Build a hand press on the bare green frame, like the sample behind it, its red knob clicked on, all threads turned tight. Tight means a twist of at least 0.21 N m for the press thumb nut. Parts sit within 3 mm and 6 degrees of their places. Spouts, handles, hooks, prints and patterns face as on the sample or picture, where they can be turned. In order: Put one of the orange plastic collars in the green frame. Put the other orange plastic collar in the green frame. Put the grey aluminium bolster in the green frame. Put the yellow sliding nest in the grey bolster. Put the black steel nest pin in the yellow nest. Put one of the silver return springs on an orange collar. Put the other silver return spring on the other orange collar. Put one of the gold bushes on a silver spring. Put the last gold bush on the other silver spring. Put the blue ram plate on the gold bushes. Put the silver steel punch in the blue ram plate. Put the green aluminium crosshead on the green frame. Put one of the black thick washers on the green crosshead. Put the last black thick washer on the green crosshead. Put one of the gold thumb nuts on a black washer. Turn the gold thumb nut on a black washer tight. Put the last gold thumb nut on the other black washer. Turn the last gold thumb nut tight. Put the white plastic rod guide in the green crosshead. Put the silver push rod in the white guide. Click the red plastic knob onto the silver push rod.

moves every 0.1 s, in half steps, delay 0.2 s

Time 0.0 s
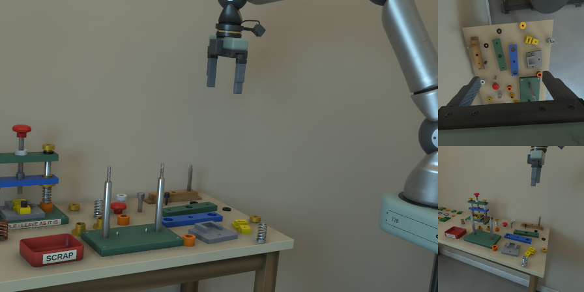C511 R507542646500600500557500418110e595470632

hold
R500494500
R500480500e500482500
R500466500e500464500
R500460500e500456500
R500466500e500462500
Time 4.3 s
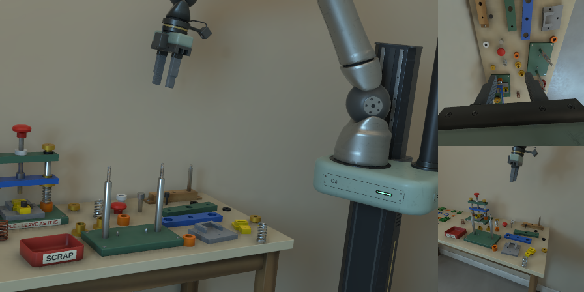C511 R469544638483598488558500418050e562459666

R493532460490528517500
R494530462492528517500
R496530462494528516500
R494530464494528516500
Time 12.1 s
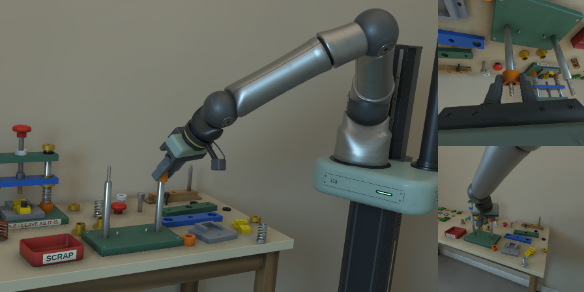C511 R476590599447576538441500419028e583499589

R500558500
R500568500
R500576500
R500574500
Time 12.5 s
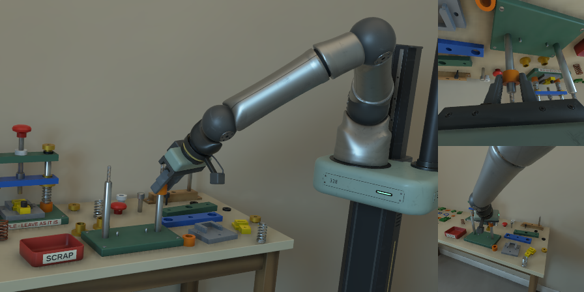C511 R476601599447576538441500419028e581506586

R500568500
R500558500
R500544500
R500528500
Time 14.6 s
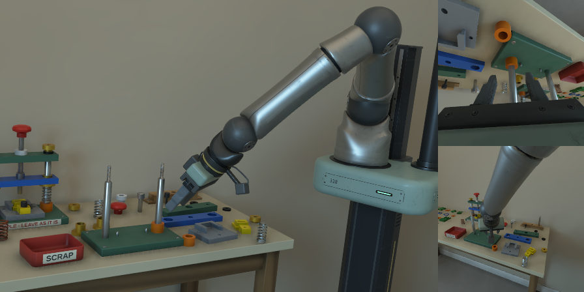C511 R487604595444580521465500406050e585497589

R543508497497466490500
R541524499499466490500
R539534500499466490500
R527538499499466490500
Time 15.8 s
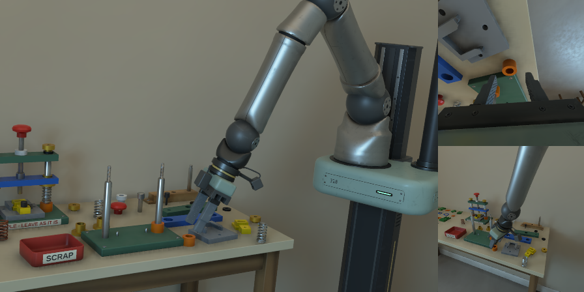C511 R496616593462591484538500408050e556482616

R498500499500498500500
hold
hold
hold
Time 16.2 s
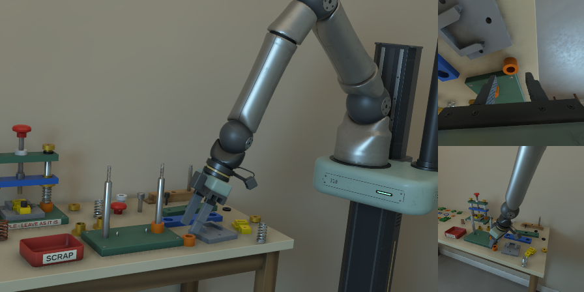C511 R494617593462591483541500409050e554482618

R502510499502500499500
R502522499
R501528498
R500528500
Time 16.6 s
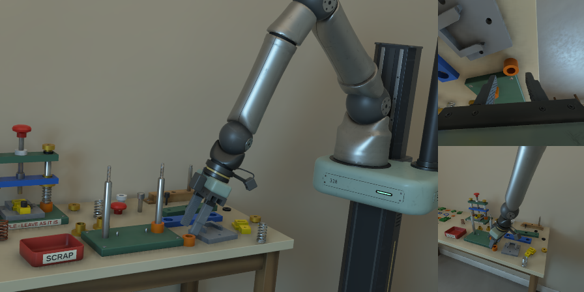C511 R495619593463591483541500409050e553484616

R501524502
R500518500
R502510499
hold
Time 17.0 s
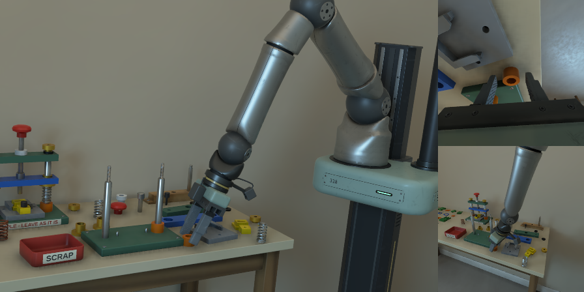C511 R495624593463591483541500409050e552488613

hold
hold
R499500498500500500460
R499500498500500500460
R500500500499500498470
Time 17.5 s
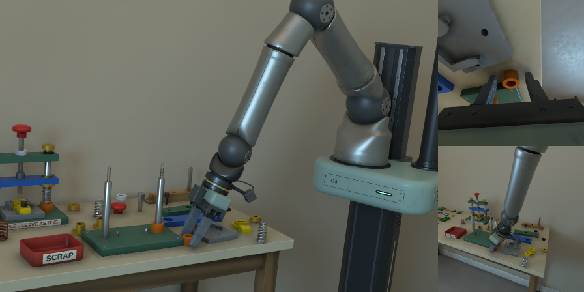C511 R495625593463591484541500409045e552488613

hold
hold
hold
hold
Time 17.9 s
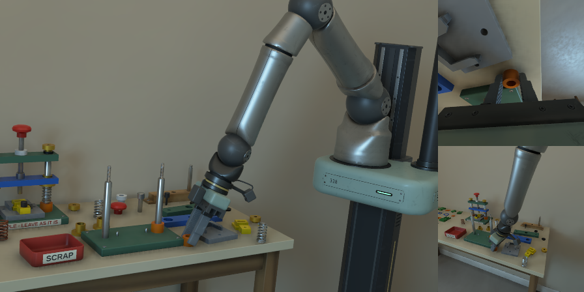C511 R495625593463592483541500409028e551488614

hold
R502480499
R504458501501504502500
R507430502501512502500
R508410500500518500500
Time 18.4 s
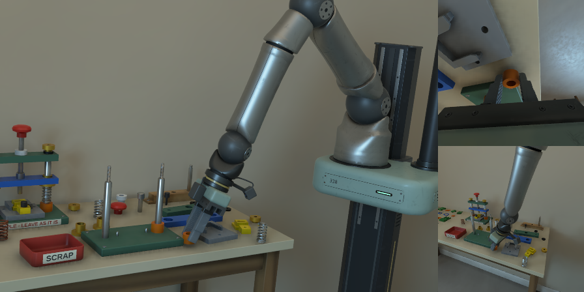C511 R495620593463591484540500408028e554485615

R504396499499522498500
R493394498500524500500
R476400496500528500500e539458535
R461408492500532500500e524474527
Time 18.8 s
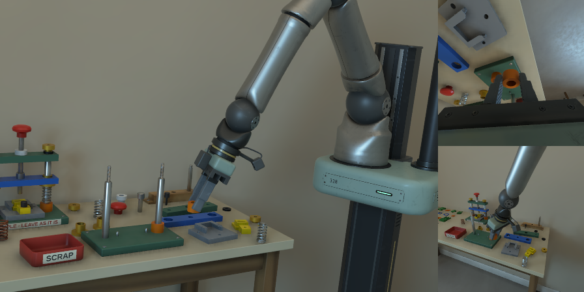C511 R496599593460591490525500403028e565471623

R439420490502534499500
R424434486500534500500
R410452483500534500500
R404466481500532500500
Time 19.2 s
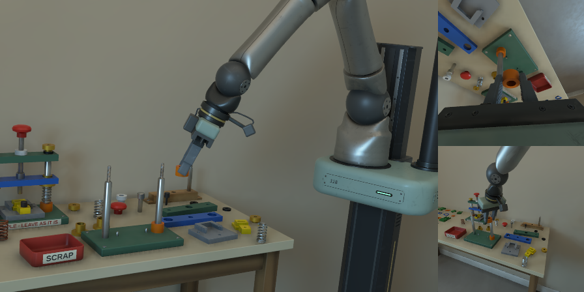C511 R483581590460591500500500400028e567469626

R401480473501528502500
R402492469501522502500
R413502470501516502500
R426510472498510501500
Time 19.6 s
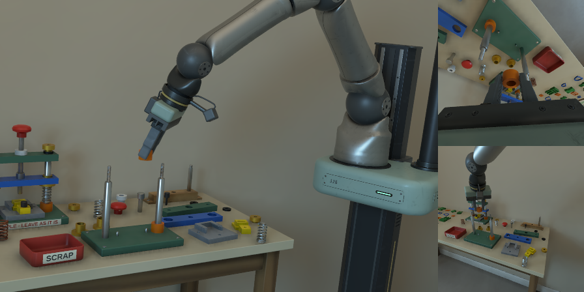C511 R462576585461592509478501402028e556480619

R447510479498504501500
R465508485499502502500
R483504492
R495500497500500500500
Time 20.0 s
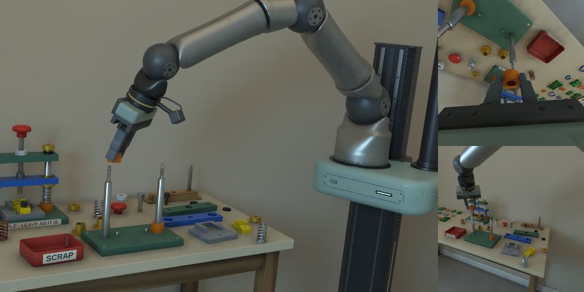C511 R450578580461591511473500404028e547492615

hold
hold
hold
hold
R500520500
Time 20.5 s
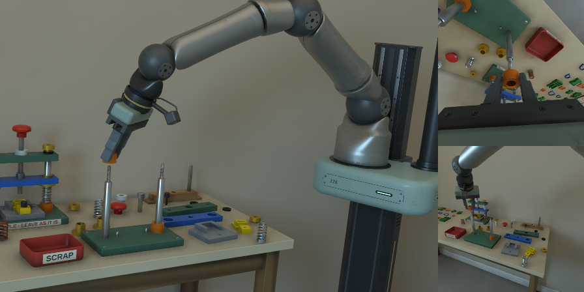C511 R449578580461591511473500404028e546492615

R502538499
R502546499
R500542500
R500536500
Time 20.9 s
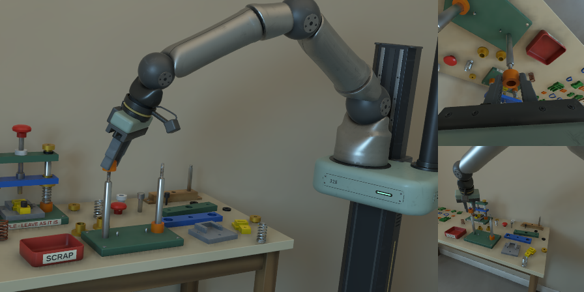C511 R449584580461592511473500404028e545495614

R500526500
R500512500
hold
hold
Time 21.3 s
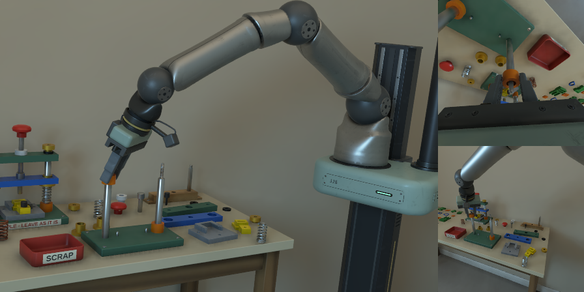C511 R449590580461591511473500404028e544498613

hold
R500514500501500502508
R500528500502500506500
R500532500504500515500
R500524500506500523508
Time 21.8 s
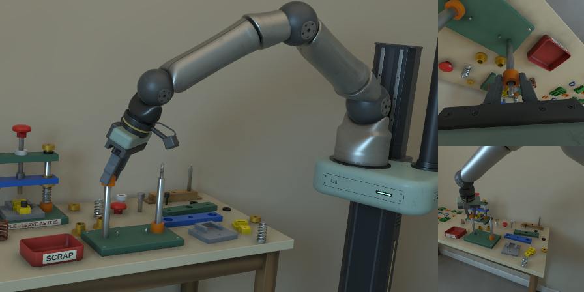C511 R449592580460591511473500404029e544499611

R500522500507500525500
R500524500507500525508
R498524501507500525500
R498528501506500523500
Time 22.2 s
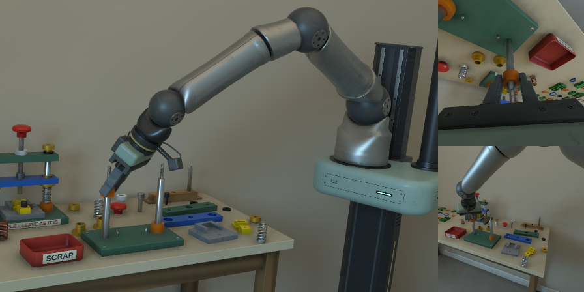C511 R449598580446583515473500404029e552503602

R498546501
R500566500501500504500
R500570500
R499564498
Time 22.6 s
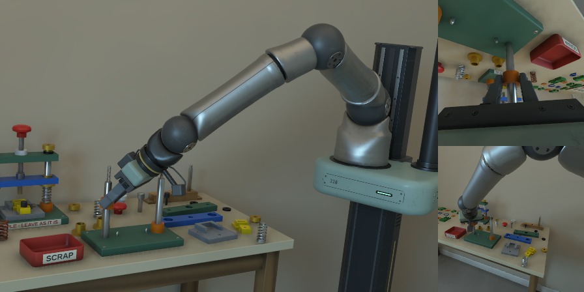C511 R449607580436575518473499404029e557513593

R500546500
R500532500
R500514500
hold
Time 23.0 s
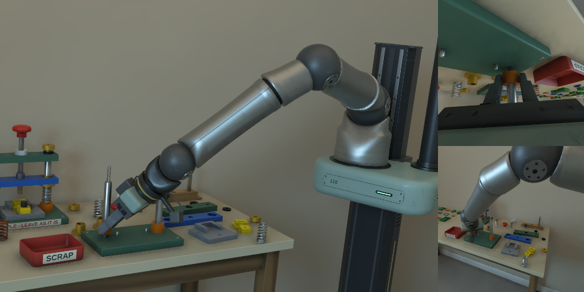C511 R449619580436574518473500404029e556521591

hold
hold
R500500500500500500540
R500500500500500500540
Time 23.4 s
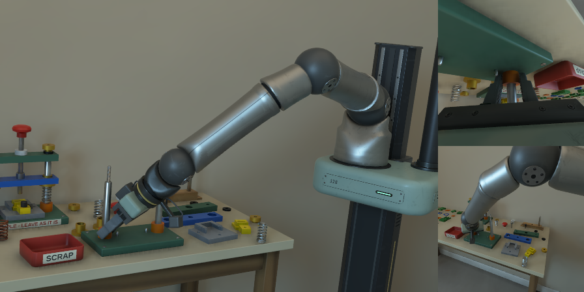C511 R449620580436574518473500404029e556522591

R500500500500500500540
R500500500502500499512
hold
hold
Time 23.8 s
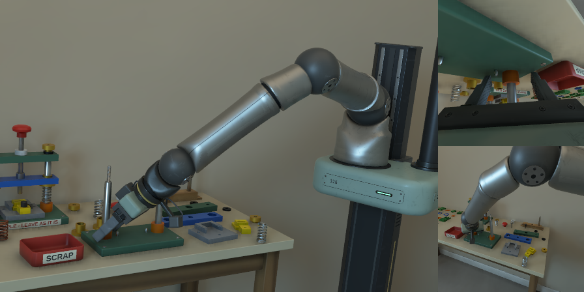C511 R449620580436574518473500404069e556522591

hold
hold
R506494498
R517482495
R531462492498502501500
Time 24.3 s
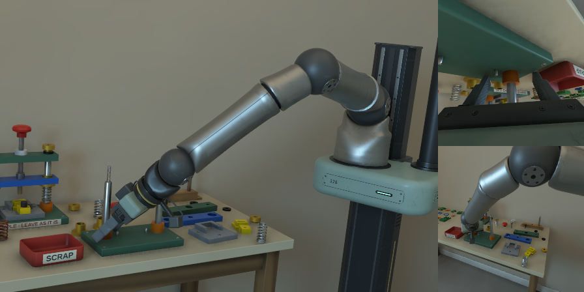C511 R449620580436574518473500404074e556521591

R541440491498506499500
R550426493499510496500e539430506
R555422497501512496500e542428511
R560424500499516496500e547432512
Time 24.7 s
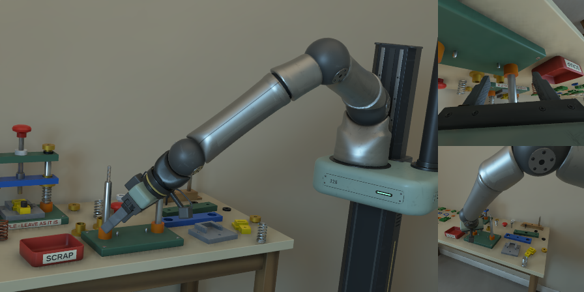C511 R455612579436575519471499404074e561514590

R568428504498518494500
R572438513498520492500
R576456521498524492500
R576476529496526493500
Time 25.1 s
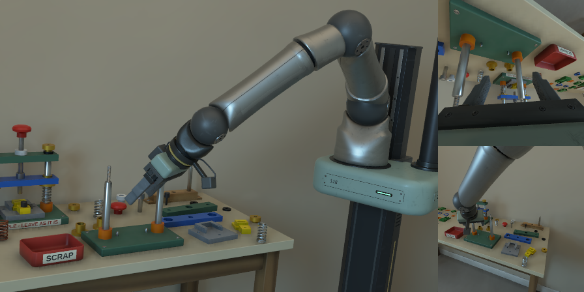C511 R470594579442578525459500409074e574495594

R576494537496526493500
R575514548495528491500
R574532552495528491500
R566546561496526493500
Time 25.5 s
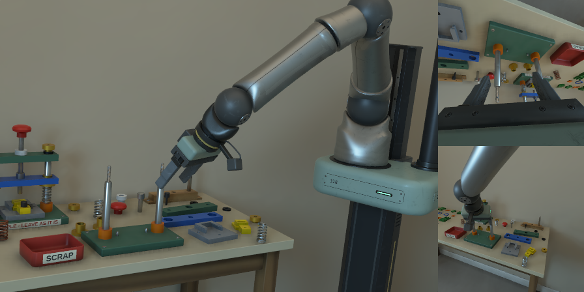C511 R487589586452581533443499418074e583488596

R559554563494524493500
R547560564495520495500
R536564563497514497500
R524564558499510496500
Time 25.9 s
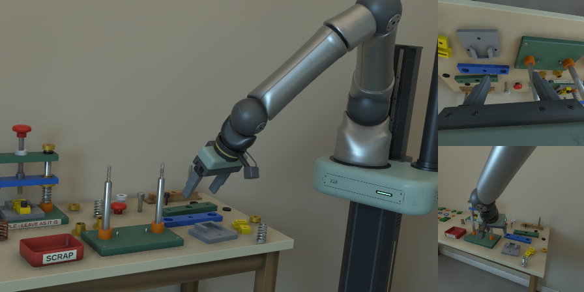C511 R501600599463585537428499430074e585487596

R514556550499506496500
R508544537
R505532526500502500500
R502520516
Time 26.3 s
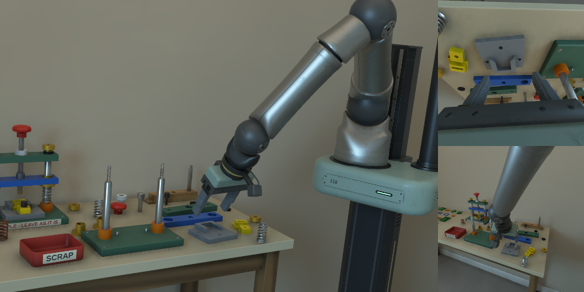C511 R506613611467586539424500435074e581492594

hold
hold
hold
hold
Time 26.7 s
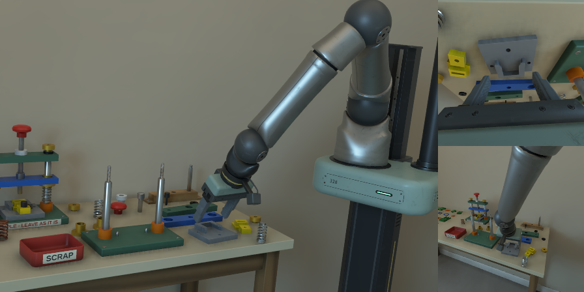C511 R506616614468586539423500436074e580494593

R500514500
R500526500498498501500
R498528501
R500520500
R499512498
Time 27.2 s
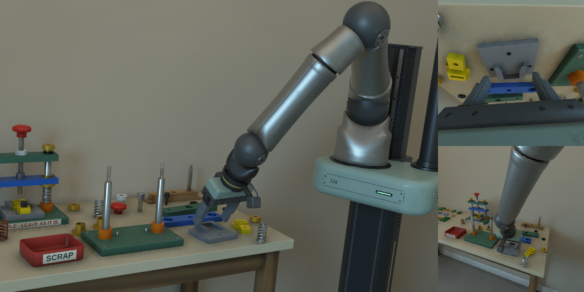C511 R506620614467587538424499435074e578497592

hold
hold
R500500500499500498460
R500500500501500498460
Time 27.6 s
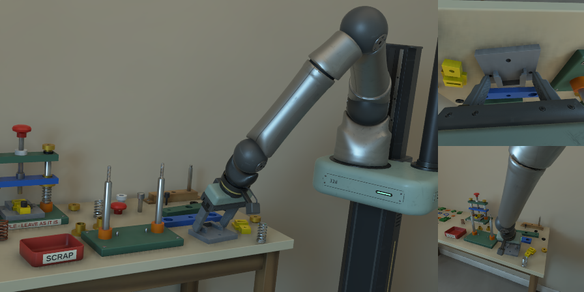C511 R506622614467587538424499435074e578498591

R500500500502500499460
R500500500500500500490
R500500500500500500490
R500500500500500500490
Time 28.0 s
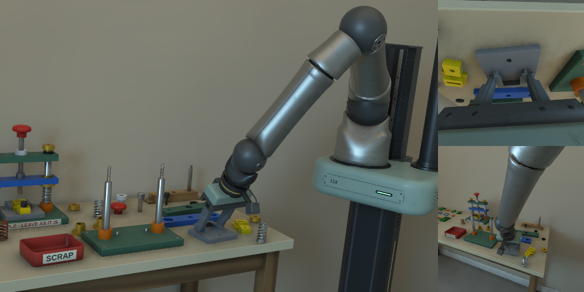C511 R506622614468587538424500435053e577498591

hold
hold
R498484492
R493466481
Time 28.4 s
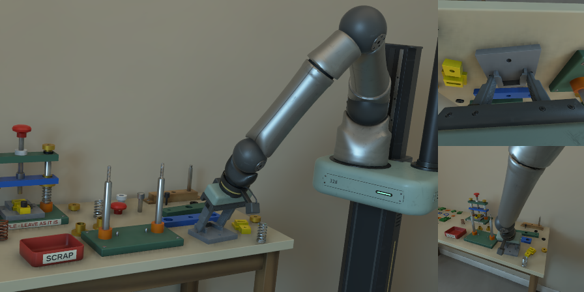C511 R506622614468587538424500435053e577498591

R478454458500502500500
R464452435500504500500e496490507
R452460422500504500500e484504502
R444470418500504500500e474522495
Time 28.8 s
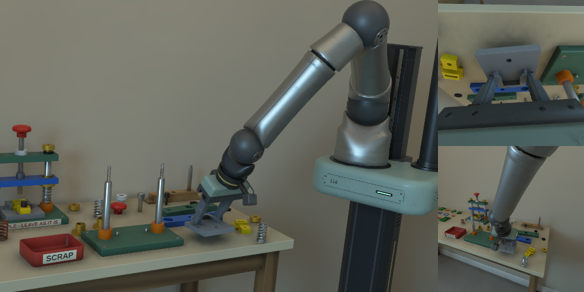C511 R502614605469587538423500436053e578494593

R436478418501506502500e466536491
R431482421501506502500
R421486437498506501500
R412490451498506501500
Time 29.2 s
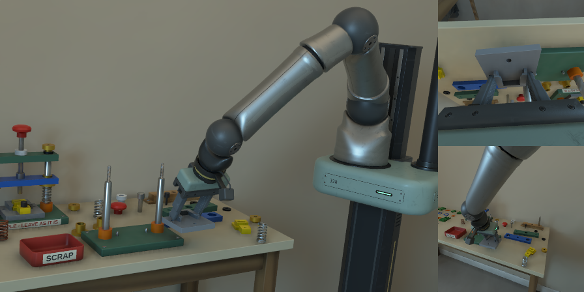C511 R488608588470586541420501440053e571501592

R413500476498506501500
R423508500500504500500
R441518527
R457524541
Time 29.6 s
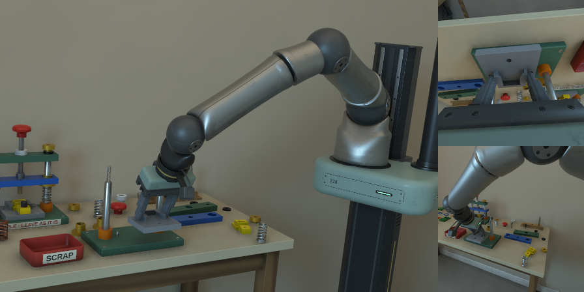C511 R470608582472587542417501444053e557513593

R471522539499500502500
R483516528
R492506515
hold
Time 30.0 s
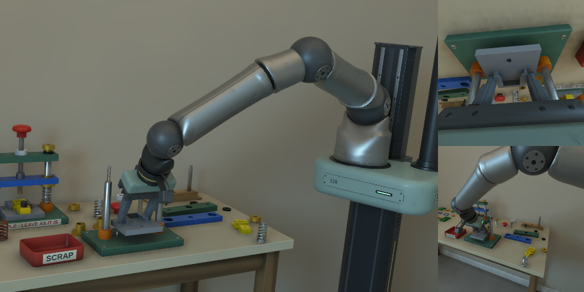C511 R463613589472587541417500444053e552516595

hold
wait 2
R500500500
R500506500
R502510499
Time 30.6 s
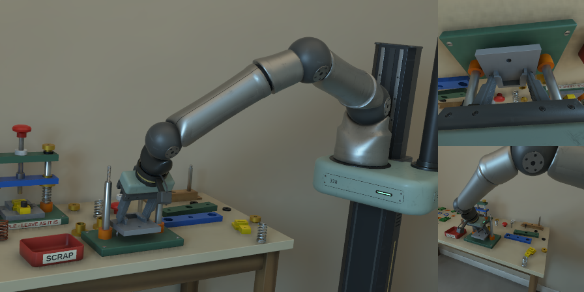C511 R462613590472587541417500444053e551517596

R501510498
R499510498
R500510500
R502512499
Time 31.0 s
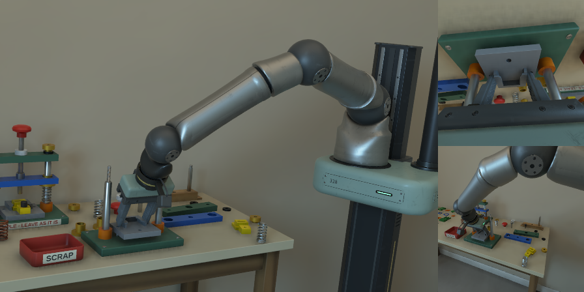C511 R462616590472586541417500444053e551518595

R500508500
hold
hold
R500500500500500500500
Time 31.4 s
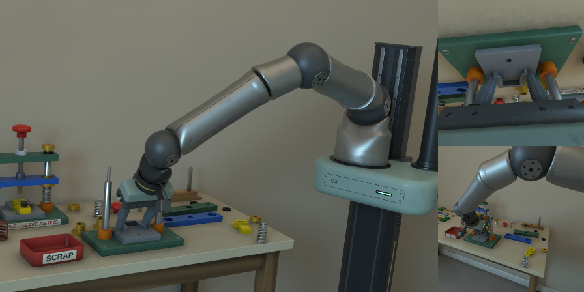C511 R463618590472587541417500444053e550520595

hold
R500500500500500500512
hold
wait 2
R501496498
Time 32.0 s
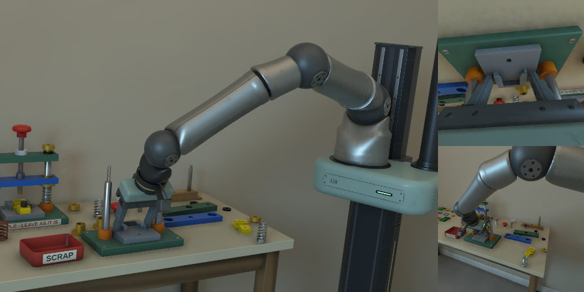C511 R463618590472587541417500444065e550520595

R506482492
R516472483
R535472476500502500500
R555474473500504500500
R574472474499506498500
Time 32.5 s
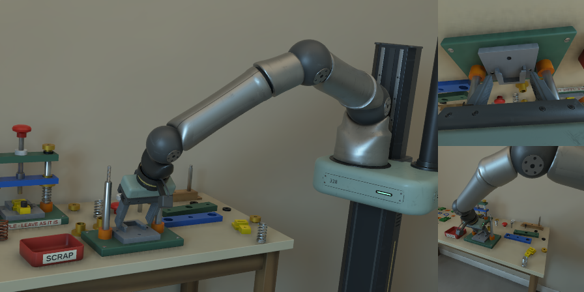C511 R465614587472587541417500444065e554516594

R585468483499508498500
R587462501498508499500
R582456521498508499500
R572454543499510498500
